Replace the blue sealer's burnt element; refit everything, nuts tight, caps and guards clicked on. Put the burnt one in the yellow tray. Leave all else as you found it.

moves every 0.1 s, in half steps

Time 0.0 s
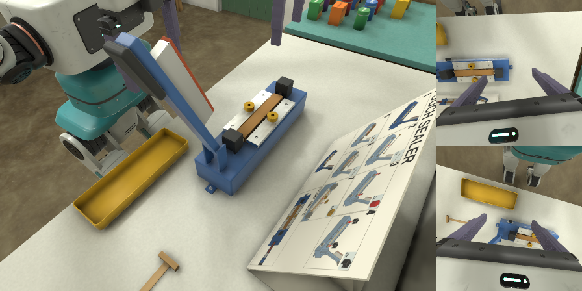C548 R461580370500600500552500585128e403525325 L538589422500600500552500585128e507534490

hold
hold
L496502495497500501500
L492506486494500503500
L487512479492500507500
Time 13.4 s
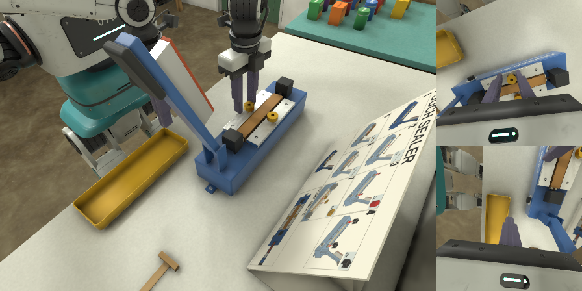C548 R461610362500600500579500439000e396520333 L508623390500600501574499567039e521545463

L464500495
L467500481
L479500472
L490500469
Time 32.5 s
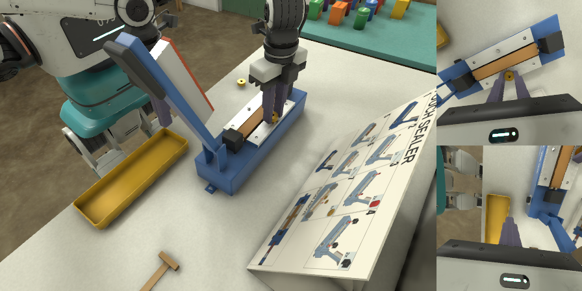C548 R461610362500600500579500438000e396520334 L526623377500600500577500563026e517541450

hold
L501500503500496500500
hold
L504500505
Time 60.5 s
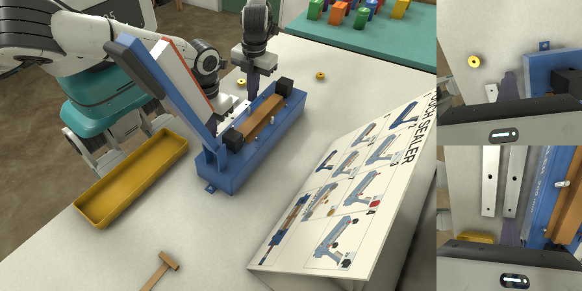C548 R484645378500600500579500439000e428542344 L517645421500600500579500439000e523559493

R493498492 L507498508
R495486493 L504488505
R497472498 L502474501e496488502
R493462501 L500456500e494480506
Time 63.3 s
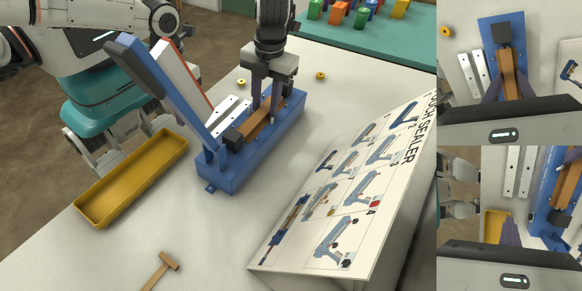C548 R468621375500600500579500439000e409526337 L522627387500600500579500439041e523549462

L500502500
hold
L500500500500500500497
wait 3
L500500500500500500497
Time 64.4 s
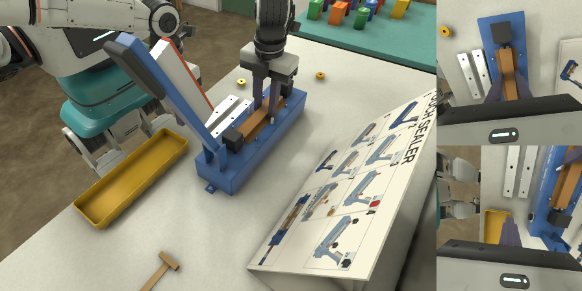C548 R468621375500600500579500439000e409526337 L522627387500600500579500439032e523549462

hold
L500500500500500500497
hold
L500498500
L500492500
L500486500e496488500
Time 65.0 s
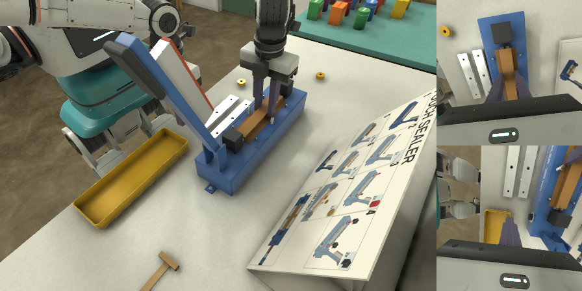C548 R468621375500600500579500439000e409526337 L522626387500600500579500439029e523549462

L500482500
L500478500
L500474500
L500472500
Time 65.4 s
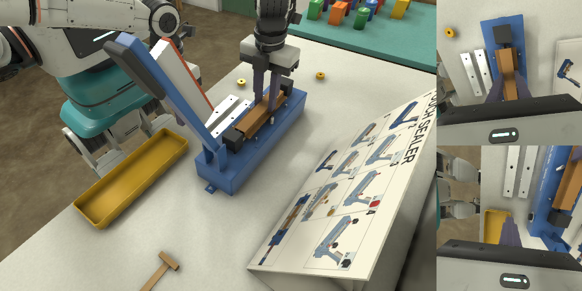C548 R468621375500600500579500439000e409527337 L522621387500600500579499439029e522546462

L500474500
L500482500
hold
hold
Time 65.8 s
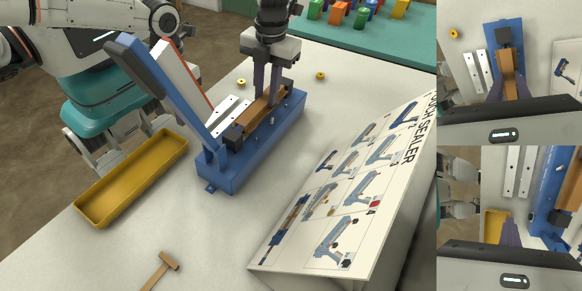C548 R468621375500600500579500439000e409527337 L522617387500600500579500439029e521545462

hold
L499486502
L501472510
R500500500 L506462533
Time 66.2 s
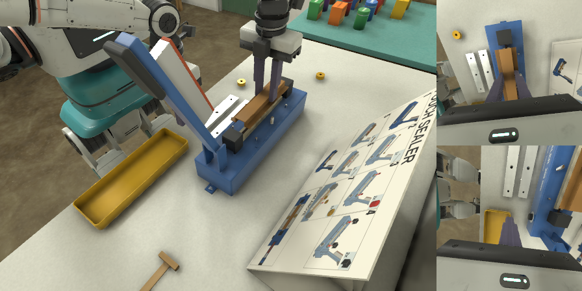C548 R468621375500600500579500439000e409527337 L522613389500600500579499439029e521544463

L512462560e500484557
L518476582e501494579
L520496594e503512589
L520514599502500501500e500524594
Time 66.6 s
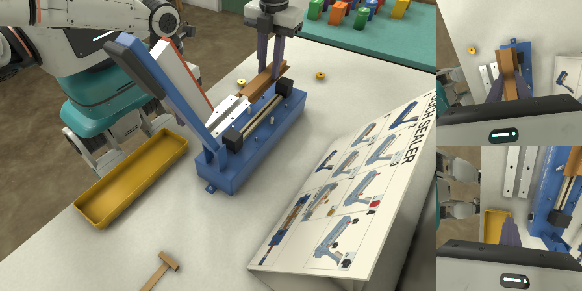C548 R468621375500600500579500439000e409527336 L526610407500600499579499439029e521544480

L518524598e496530592
L520532594e492536587
L520538591
L517546588
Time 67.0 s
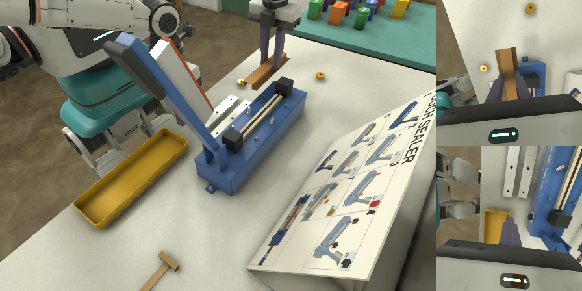C548 R468621375500600500579500439000e409526336 L530616426500600499579499439029e519552501

L516552585
L517560581
L515568571
L512572553
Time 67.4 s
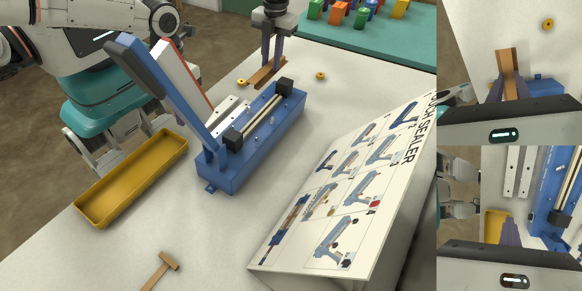C548 R468621375500600500579500439000e409526336 L534632445500600500579500439029e514564516

L507572536
L504556521
L502536508
L500522500
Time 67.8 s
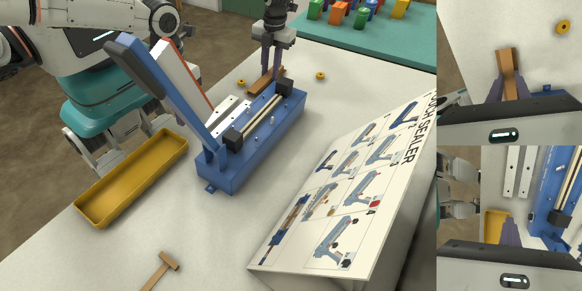C548 R468621375500600500579500439000e409526337 L534643449500600500579500439029e511568520

L500516500
L500510500
hold
hold
L500502500500500500511
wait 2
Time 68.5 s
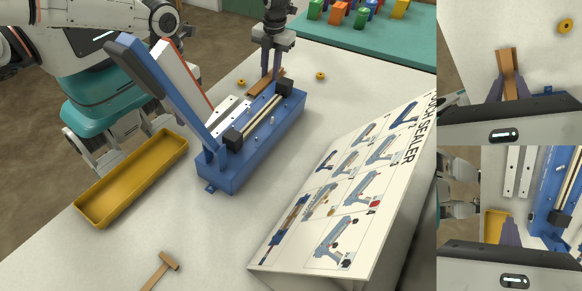C548 R468621375500600500579500439000e409526337 L534644449500600500579500439029e512568520

hold
hold
hold
R506496506 L500492500
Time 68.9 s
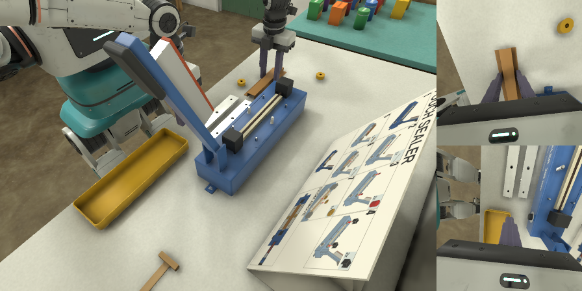C548 R468621375500600500579500439000e409526337 L534644449500600500579500439040e512568520

R517490514 L500478500
R535484515500502500540 L501460494
R560476504500502500540e533506528 L502444485
R575472481500500500540e535514524 L503434467500500500517e516466472
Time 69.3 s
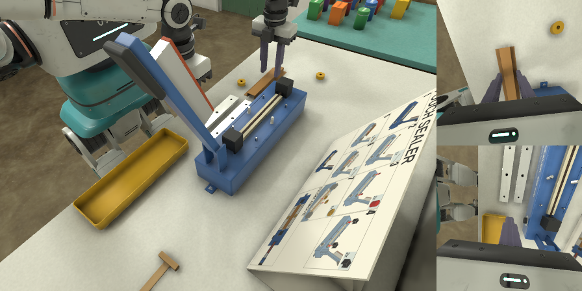C548 R476618377500600500579500438000e415527341 L534636447500600500579500439040e512567519

R579472453500500500540e533524512 L504430445
R577476433501500498540e532530504 L504432429
R574480427501500498538 L506438421
R560486438 L508444417
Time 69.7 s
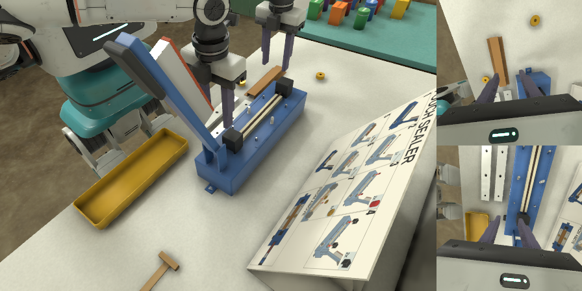C548 R493612364500600501579501438057e422534343 L536621433500600500579500439057e518555506

R544492458 L506450412
R525496475 L505456413
R510498490 L506464416
L506478432
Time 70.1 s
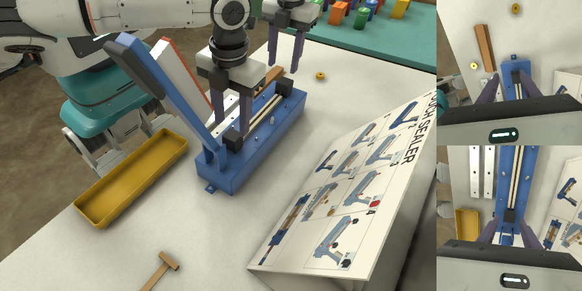C548 R499611358500600501579501438057e426538344 L537611414500600500579500439057e522547487

R500500500498500499500 L504496456
L501506478
hold
L501500498
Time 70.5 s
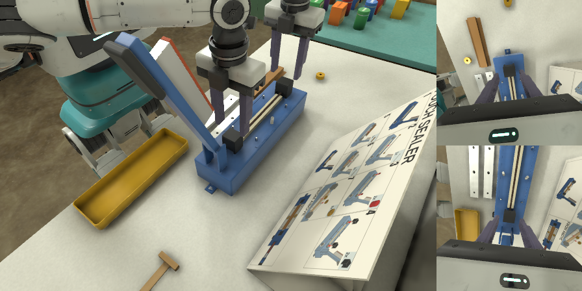C548 R499611358500600500579500438057e426537345 L537611407500600500579500439057e522546481

L502500501
hold
hold
R502516501 L502516501
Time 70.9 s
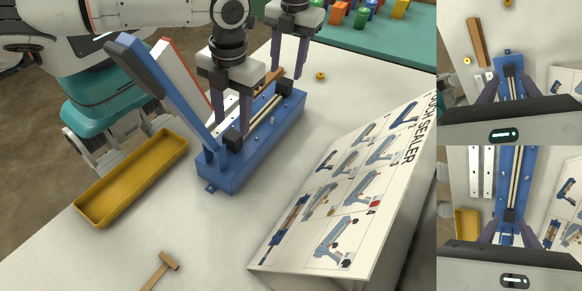C548 R500611358500600500579500438057e426537345 L538611407500600500579500439057e522546481

R502532501 L502532501e503506499
R500544500 L502544501e503508499
R500546500 L500544500
R500540500 L500538500
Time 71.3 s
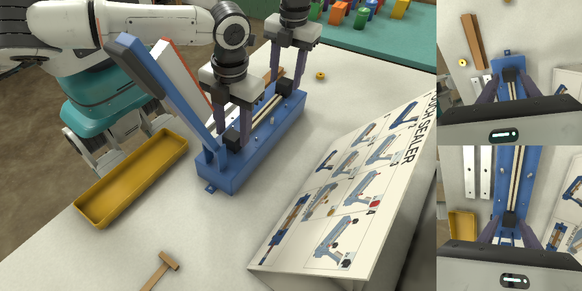C548 R500621358500600500579500438057e427541343 L538621407500600500579500439057e523549481

R500528500 L500528500
R500514500 L499516502
R500504500
hold
R500500500500500500460 L500500500500500500460
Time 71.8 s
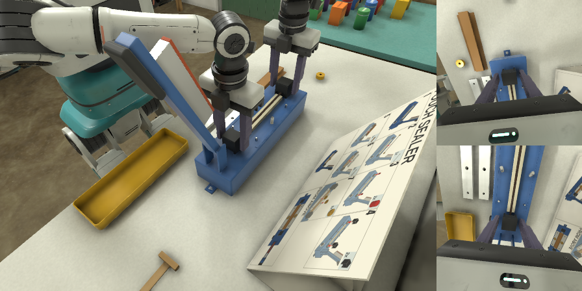C548 R500624358500600500579500438057e427543343 L538623408500600500579500439057e524550481

R500498500500500500460 L501500498502500501460
R500498500500500500460 L500500500502500501460
R500500500
hold
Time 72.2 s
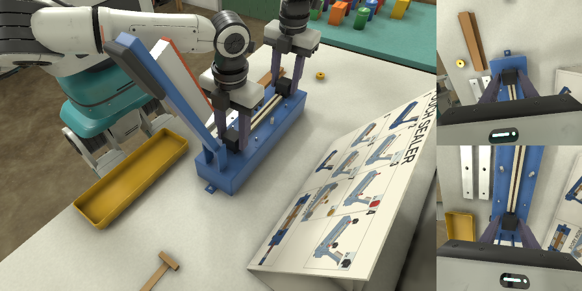C548 R500623358500600500579500438040e427542343 L538624408500600501579500439038e524550481

R500500500500500500460 L500500500498500499462
L500498500
R500492500 L500492500
R500486500 L500484500
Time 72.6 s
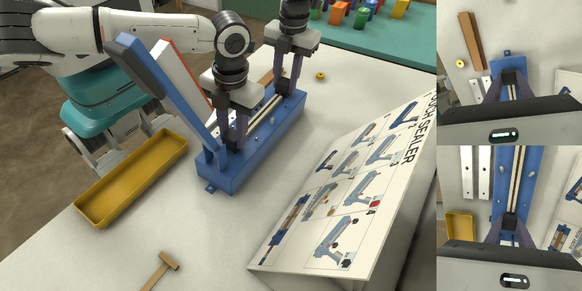C548 R500623358500600500579500438037e427542343 L538624407500600500579500439037e524550481

R500476500 L500474500
R500464500 L498468499500500500500
R500464500 L500464500
R500454500 L500454500
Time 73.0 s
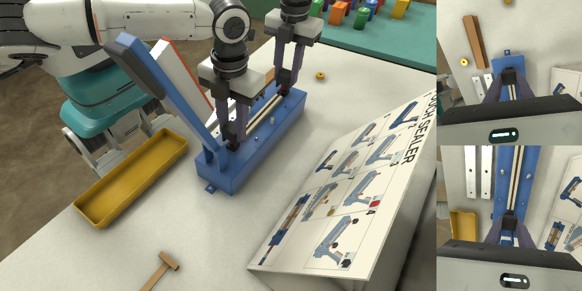C548 R500615358500600500579500438037e426540343 L538615407500600500579500439037e523548481

R499454502 L500454500e492478498
R499466502 L500466500
R500482500 L500482500
hold
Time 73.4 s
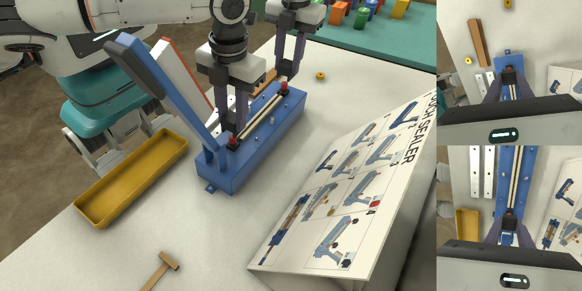C548 R500609358500600500579500438037e426537345 L538609407500600500579500439037e522545481

hold
hold
R492502507500486500500e494490499 L506498506
R479502516500470500500 L512498516
R466502527500450500500 L523506532
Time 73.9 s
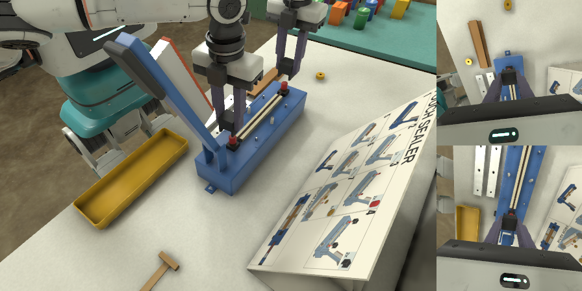C548 R498609360500600500585500447037e424536344 L539609409500600500579500439037e522545482

R458506534500428500500 L533520544
R457512531500416500500 L538534551
R461518528501412503500 L540546555
R465526526501412503500e490512481 L539556552
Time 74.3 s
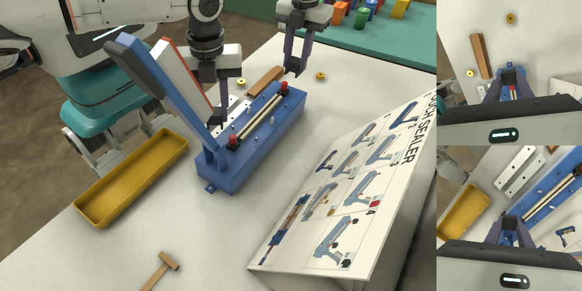C548 R488612367500600500600500506037e419536338 L547616420500600500579500439037e522551491

R467538525500412500500e494514483 L534562545
R468556523500412500500 L528568536
R471572523502418501500 L521570528e500520516
R479582518502438501500 L513564517
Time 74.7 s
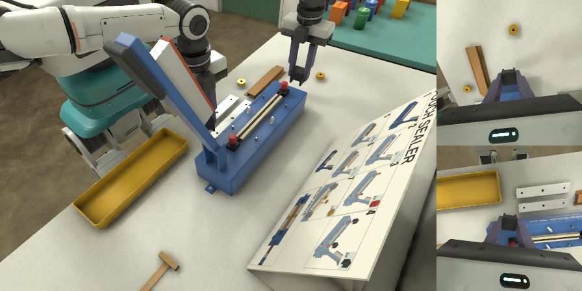C548 R482622372500600500580500560037e419542333 L553629428500600500579500439037e522557496

R484584512500460500500 L507550508
R492566507500480500500 L502536504
R497544501 L501524503
R498528499 L500516500
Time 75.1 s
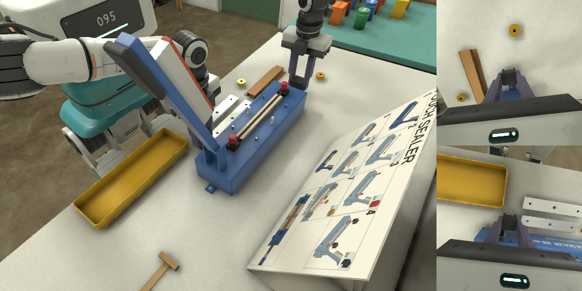C548 R479639374500600500561500579037e421549331 L554639430500600500579500439037e523560496

R500518500 L500512500
R500510500 L500506500
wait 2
R500502500500500500521 L501500498500500500521
hold
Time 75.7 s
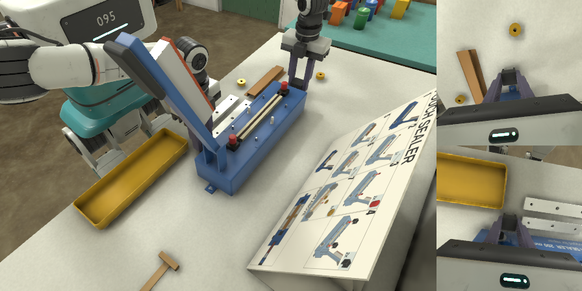C548 R479641374500600500561500579037e421550331 L554641430500600500579500439037e523560496

hold
hold
hold
hold
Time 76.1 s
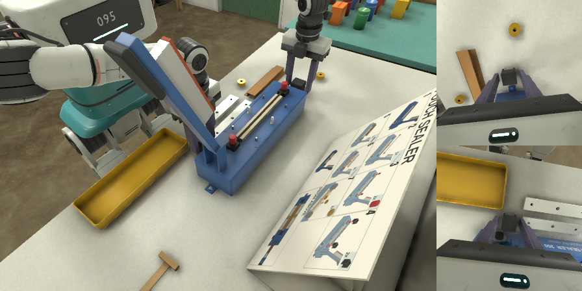C548 R479641374500600500561500579058e422551332 L554641429500600500579500439058e523560496

R500492500 L498492499
R500478500 L500478500
R500462500 L500464500
R500446500e490468506 L499452502
